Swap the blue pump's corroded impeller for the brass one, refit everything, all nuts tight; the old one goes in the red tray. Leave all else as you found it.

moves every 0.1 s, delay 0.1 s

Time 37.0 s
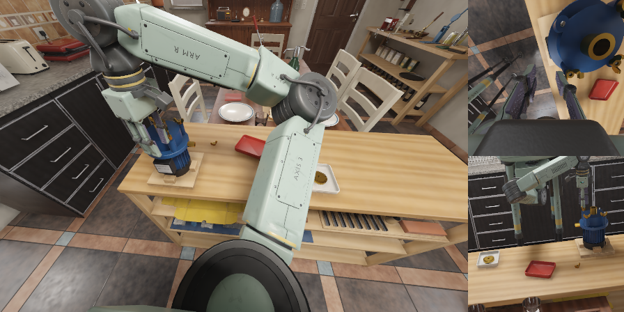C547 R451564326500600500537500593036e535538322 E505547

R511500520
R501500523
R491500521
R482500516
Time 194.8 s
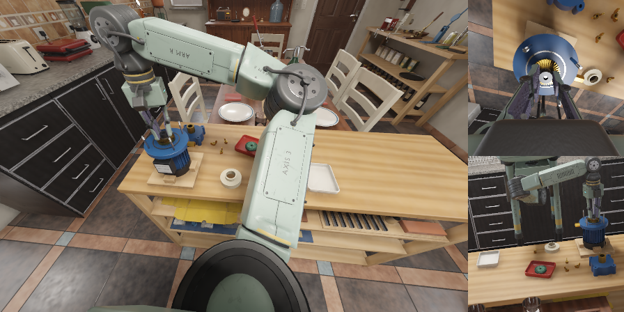C547 R443571348500600500600500496022e526532323 E505547

R499500500500561500500e500499500
R499500499501561500500e500503502
R499500500501561499500e499501501
R499500500500561500500e499502501
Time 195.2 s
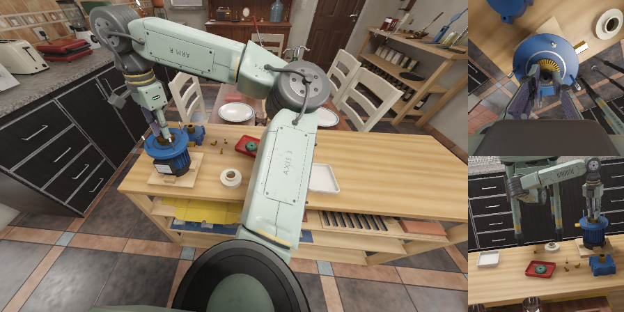C547 R443571348500600500560500420022e526532323 E505547

R499500500500560500500e500499499
R499500500500561500500e500500500
R499500500500561500500e500501501
R499500500500560500500e500500500
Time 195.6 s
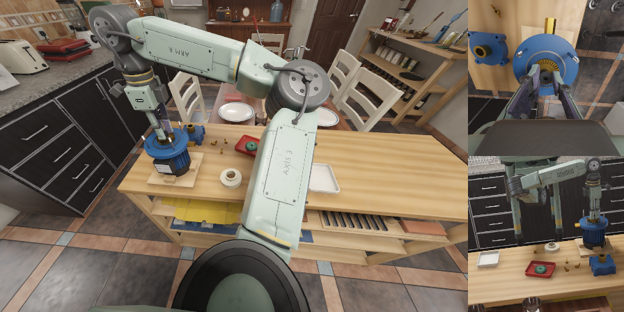C547 R443571348500600500475500403022e526532323 E505547

R499500500500559500500e499502501
R499500500500561500500e500501501
R499500500500561500500e500499500
R499500500500560500500e499500500
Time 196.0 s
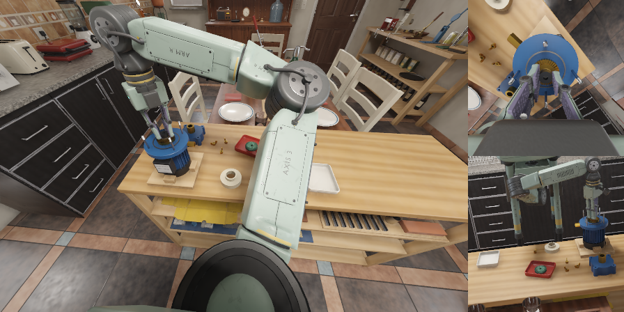C547 R442571348500600499410500457022e526532323 E505547

R499500500500560500500e499500500
R499500500500560499500e499502502
R499500500500555499500e499498500
R499500500500546499500e499502501
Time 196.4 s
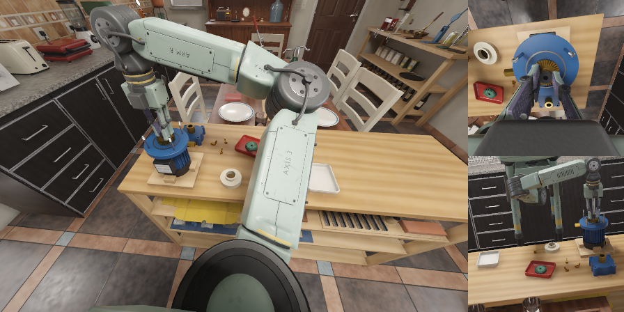C547 R442571348500600500408500539022e526532323 E505547

R499500500500539500500e499500500
R499500500500536500500e500496498
R499500500500536500500e500500500
R498500500500536500500e500500500
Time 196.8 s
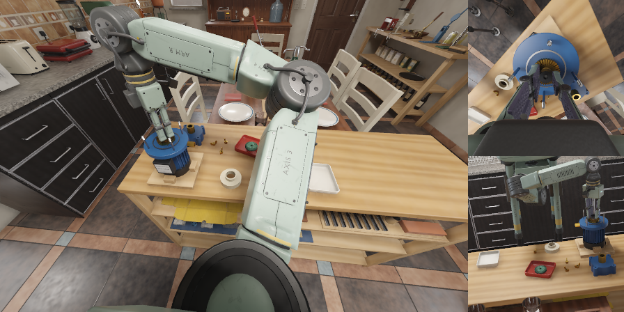C547 R443571348500600500441500581022e526532323 E505547

R498500500500529500500
R498500500500517501500
hold
R499500500500501500500
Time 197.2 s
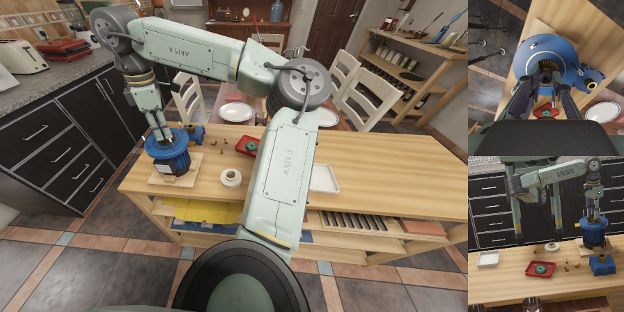C547 R442571348500600500465500594022e526531322 E505547

hold
hold
R500500500500509500500
R500500500500518500500
